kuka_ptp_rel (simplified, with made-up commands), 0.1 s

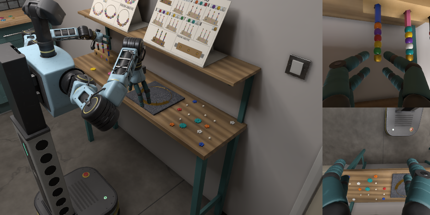R joints 64 111 -28 136 125 -108 -54, 251 -350 1072, 0 0 -100, 0 100 0, 112, tips 19 -66 131, 19 66 131, -19 66 131, -19 -66 131. L joints 56 80 -60 100 -140 39 142, 623 474 969, 85 18 -49, -21 98 0, 25, tips 18 21 131, 19 -21 131, -19 -21 131, -19 21 131. Torso joints 636. Base. Camera -314 -1143 1706, 54 61 -58, 75 -66 1

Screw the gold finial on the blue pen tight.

L: PTP_REL {A1 1.00, A2 -4.92, A3 0.19, A4 -2.21, A5 -4.00, A6 8.89, A7 3.80}
L: GRIP(23.5)
L: SET_thumb({thumb_x 0.0, thumb_y -2.5, thumb_z 0.0})
L: SET_index({index_x 0.0, index_y 1.9, index_z 0.0})
L: SET_middle({middle_x 0.0, middle_y 3.0, middle_z 0.3})
L: SET_ring({ring_x 0.0, ring_y -2.0, ring_z 0.0})
